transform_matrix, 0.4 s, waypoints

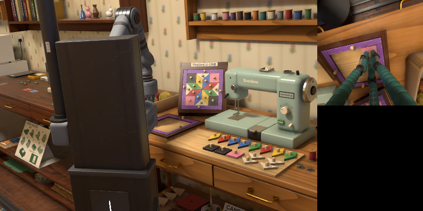R 532 58 798, 0 0 -100, 6 100 0, 10. Base. Camera -1140 -462 1376, 93 26 -28, 25 -97 -8
matrix: -0.998 0.062 0.003 0.532 0.062 0.998 0.003 0.058 -0.003 0.003 -1.000 0.798; gripper: 0.010
base: 0.000 0.000 0.000

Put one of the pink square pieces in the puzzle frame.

matrix: -0.998 0.061 0.005 0.532 0.061 0.998 0.003 0.058 -0.005 0.003 -1.000 0.791; gripper: 0.022
